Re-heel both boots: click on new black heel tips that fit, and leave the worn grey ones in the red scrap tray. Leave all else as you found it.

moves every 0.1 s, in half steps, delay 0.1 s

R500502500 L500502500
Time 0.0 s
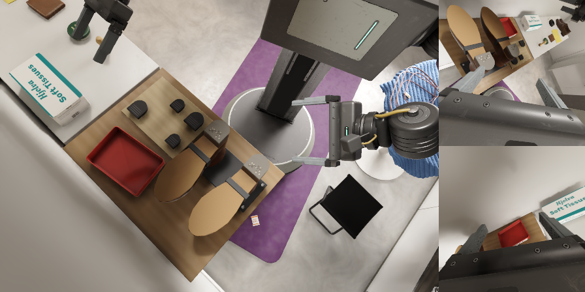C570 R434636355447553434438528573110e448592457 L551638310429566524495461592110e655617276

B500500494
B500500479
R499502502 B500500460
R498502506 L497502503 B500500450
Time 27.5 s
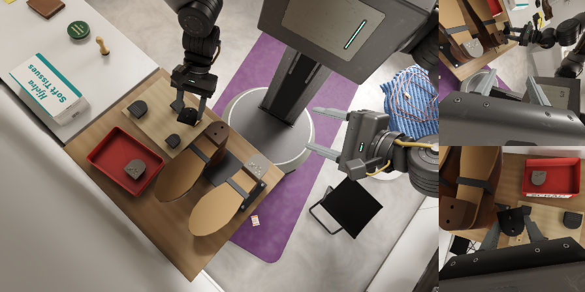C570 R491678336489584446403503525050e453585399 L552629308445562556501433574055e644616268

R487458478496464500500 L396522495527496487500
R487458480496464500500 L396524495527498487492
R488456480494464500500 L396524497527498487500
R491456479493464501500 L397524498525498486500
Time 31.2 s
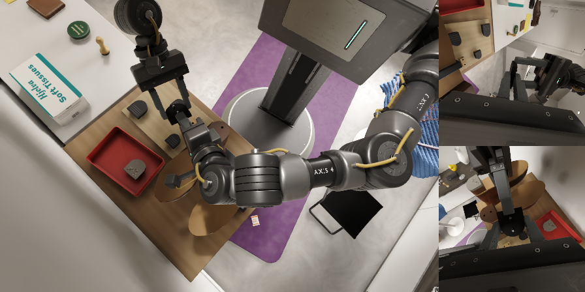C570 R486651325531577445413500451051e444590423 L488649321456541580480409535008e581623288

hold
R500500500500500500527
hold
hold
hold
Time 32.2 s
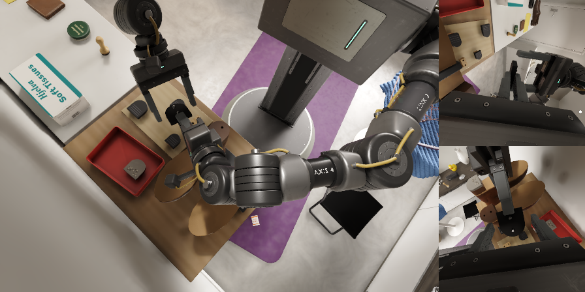C570 R486651325531577445413500451078e444590423 L488649321456541580483409537008e582623288

L500500500473524552500
R503502499498500499500 L500500500465532566500
L500500500458538578500
R503502499498500499500 L500502500453544587500
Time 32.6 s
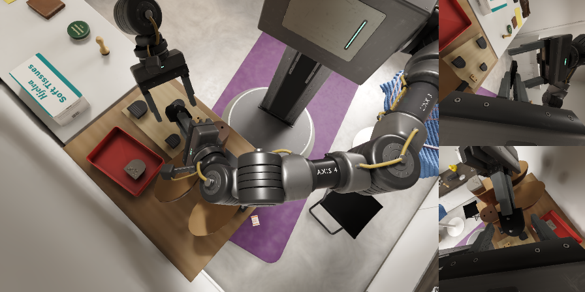C570 R486651325532577444413500451078e444590423 L488649321456540580532424556008e584621286

R501500498 L502502501449546590500
R501500496498500499500 L502502501449546591500
L502502501450546592500
R503502499498500499500 L501502498450548592500
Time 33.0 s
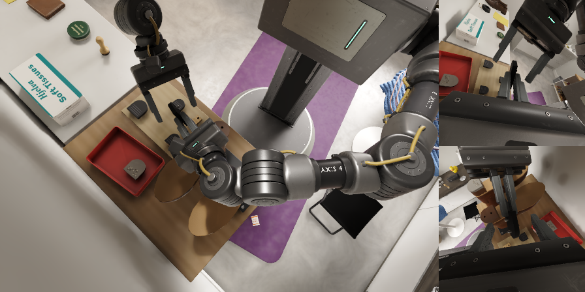C570 R487650324532576444413500451078e444590423 L488649322455541580582483555008e587618284

R501502498 L501502498448548593500
R501502498 L500502500449546591500
R501500498498500499500 L500502500450546592500
L500502500452546588500
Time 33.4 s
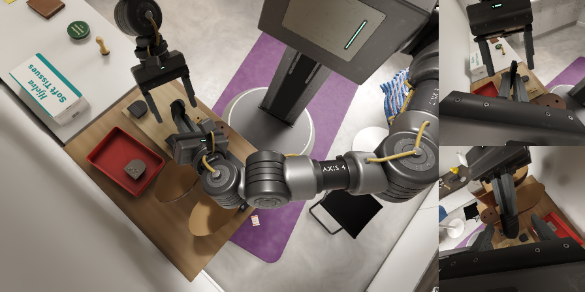C570 R487650324532576443413500451078e444591423 L488649321455541580586545525008e589615284

L500502500453544587500
L499500502456540579500
L500502500462536569500e494476509
L502500501469530557500
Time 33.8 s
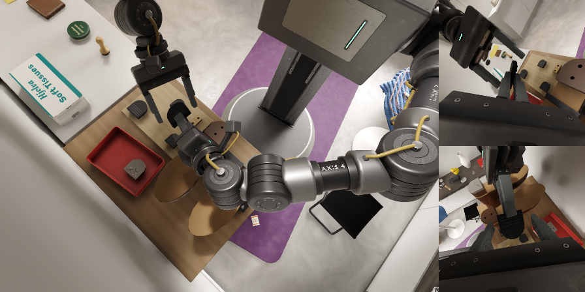C570 R487650324532575443413500451078e444591423 L488649321455541580548586483008e589612284

L502502501479522541500e491482512
L502502501488512525500
L500502500494506510500
hold
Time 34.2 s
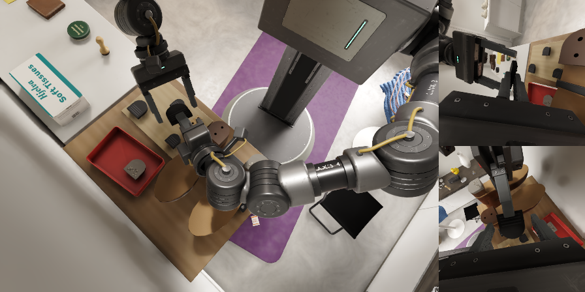C570 R487650324532575443413500451078e444591423 L489649321456541580521591465008e587608286

hold
hold
R503502499501502498486
R503504499501502498463
hold
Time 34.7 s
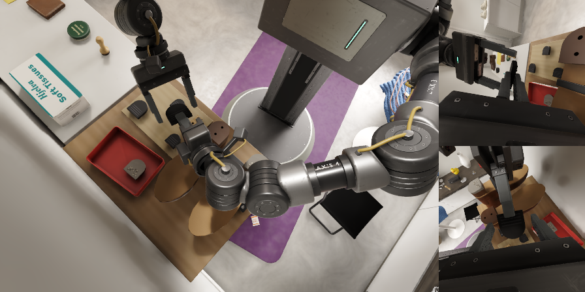C570 R487650324532575443413500451078e444591423 L488649321456541580521591465008e587608286

hold
hold
hold
hold
L502502501499500502522
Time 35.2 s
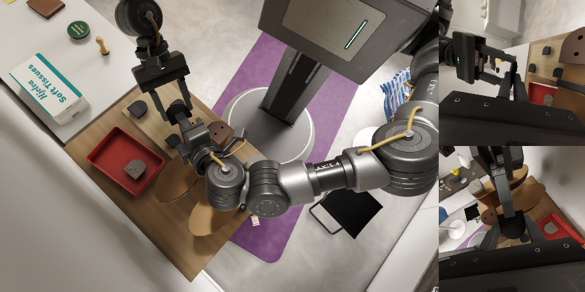C570 R487651324532575443412501452052e444591423 L488649321456541580521591465008e587608286

hold
hold
hold
L503498493
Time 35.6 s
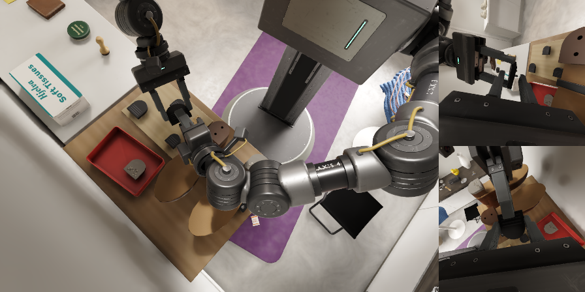C570 R487651324532575443412501452050e444591423 L489649321456541580520591465030e587608286

L511490478
R502502501 L526482461
L545474447503498499500
L563468439504494495508
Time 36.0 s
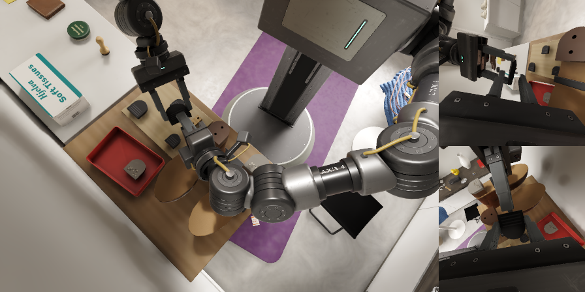C570 R487651324533575443412501452050e444591423 L491647318456541580520591465030e589607285

L580466439507488492500
R506496500500502500500 L591468444511482489525
R515488500503506499500 L595470450516476487500
R524488499506514500500 L595472456517472485515
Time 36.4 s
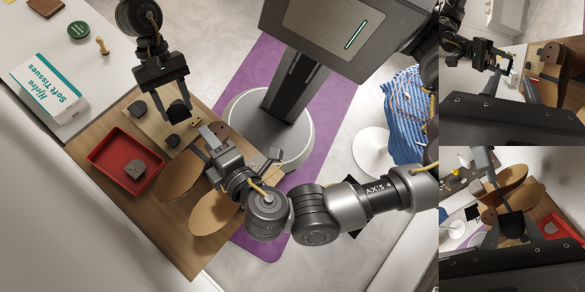C570 R488650324532575442412501453050e444590422 L508640304450539577529592473055e612600276

R531496497509524499500 L591478461517470483500
R533504498511532500500 L584480467518470481500
R530508499513536499500e531452461 L578484471520470482500
R526512500513536499500e537448456 L576484472520470482500
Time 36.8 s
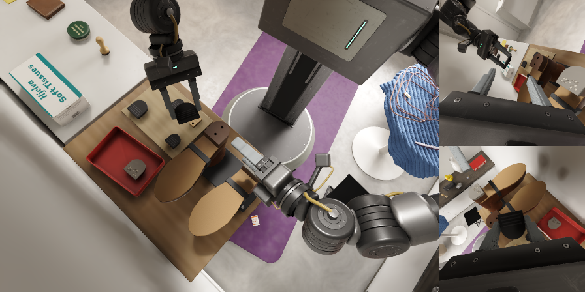C570 R493649324524578442406504466050e447586418 L523636297440536571542590489068e629596273

R523514501513536499500 L574486471517472483500
R521512502513538499500 L576484472518470481503
R519512501513538499500 L575484474518470481500
R519512501513538499500 L577484475518470481500e604496520
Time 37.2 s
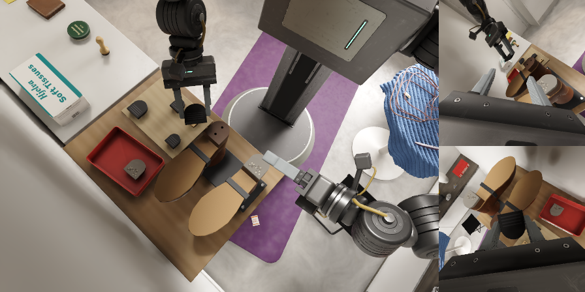C570 R498651324509584446400507494050e456575406 L540632291429535561553583514068e655593274

R521512502515536500500 L579486473517470483500e608512521
R520514504515536500500 L586486472517470483500e610518527
R518514503513536499500 L596484469517470483500
R518514503513538499500 L601482467517474483500e607522540
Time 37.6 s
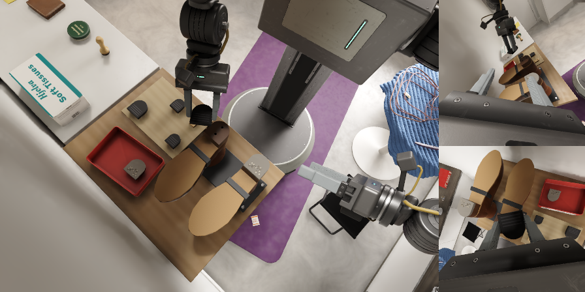C570 R502653324497589454402507520050e466568395 L557628286421537549557574536071e677596280

R520514504513536499500 L601482467514478486500
R520514504513534499500 L594484469511484489500
R519514501512532498500 L579486473505490493500
R519514501511528500500 L555490481504494495500
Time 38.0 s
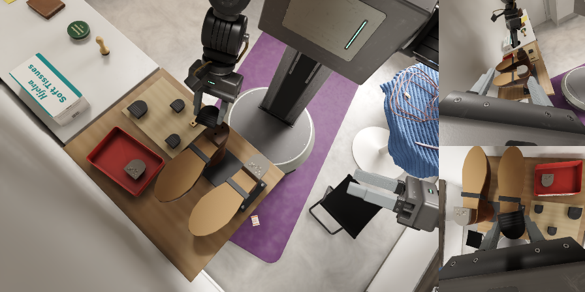C570 R506656325488593464410505544050e475565386 L577624279418540541557565551071e694601288

R518514503509526499500 L533492487
R518512503509522499500e539486477 L516496493
R518512503507520499500 L506500496
R516512502506516500500
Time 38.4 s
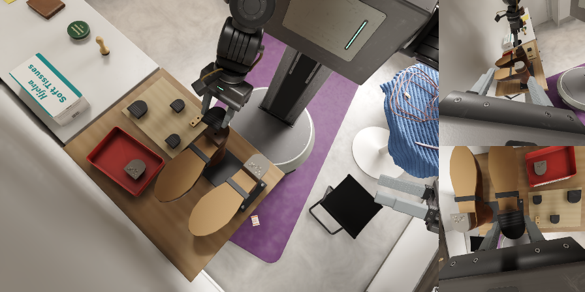C570 R510658325483595473419502559050e483564380 L583623277418540540557563553071e697602290

R516514502504514500500
R517514500504510500500
R515512500503506499500
R513510501
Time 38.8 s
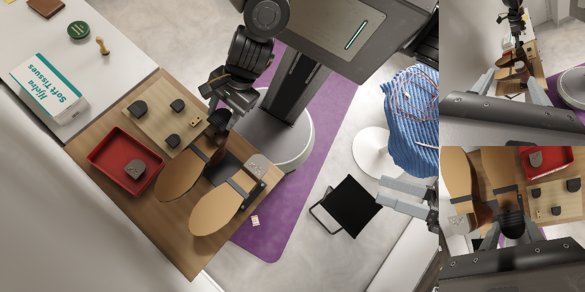C570 R513660325481595477425500566050e486564376 L583623277418541540557563552071e697602290

R508506501500502500500
R504504501
R502504501
hold
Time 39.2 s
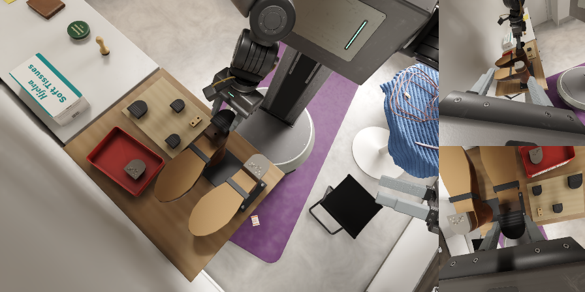C570 R515661325480596478426500567050e488565375 L583623277418541540557564552071e697602290

hold
hold
hold
R495504496
R491506490
